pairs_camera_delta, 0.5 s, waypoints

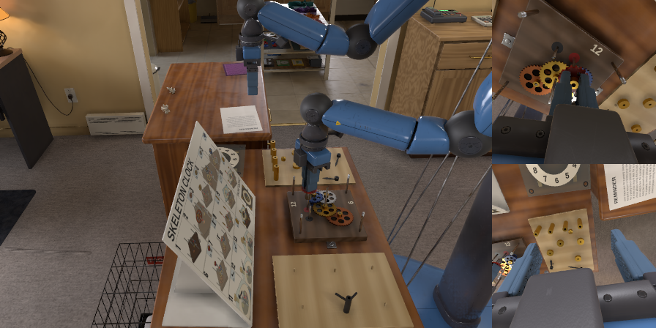R 19 -244 1163, 2 81 58, -2 -58 81, 94. L 169 54 1020, 3 81 58, -40 -52 75, 11. Base. Camera 752, -2 -81 -58

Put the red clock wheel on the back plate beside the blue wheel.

R: position x=+0 y=+0 z=+0 | L: position x=+0 y=+18 z=+13 rotation rx=-0.2 ry=-0.7 rz=-0.1 grip=-11 | base forward=+0 left=+0 turn_left=+0.0
